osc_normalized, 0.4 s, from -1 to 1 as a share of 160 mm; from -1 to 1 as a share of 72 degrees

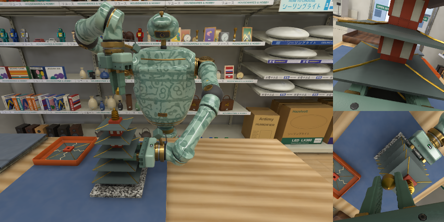R 544 -94 331, -2 0 -100, 43 91 0, 21. L 609 -82 133, 9 -100 0, -100 -9 0, 45. Base. Camera 1048 128 459, -93 -11 -36, -11 99 0

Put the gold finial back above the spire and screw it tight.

[0.339, 0.043, -0.062, 0.002, 0.001, 0.057, 0.76, 0.000, 0.000, 0.000, 0.000, 0.000, 0.000, 0.36, 0.000, 0.000, 0.000]
